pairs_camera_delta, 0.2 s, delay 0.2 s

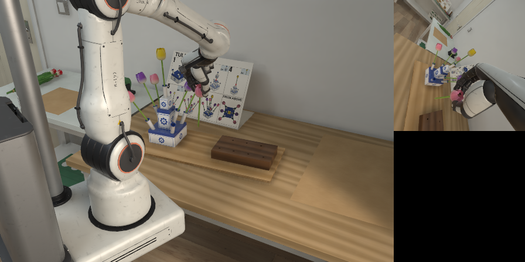R 14 -147 1369, 20 68 70, -51 -54 67, 26, tips 21 43 176, 34 93 179, 9 88 176, -15 61 80, -31 59 72. Base. Camera 850, -2 -87 -49

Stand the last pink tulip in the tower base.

position x=-75 y=-3 z=+16 rotation rx=+4.4 ry=+4.1 rz=+5.8 grip=-15 thumb thumb_x=+2 thumb_y=+12 thumb_z=-3 index index_x=-2 index_y=-10 index_z=-3 middle middle_x=+0 middle_y=-2 middle_z=-1 ring ring_x=+0 ring_y=+0 ring_z=+0 little little_x=+1 little_y=+0 little_z=+0
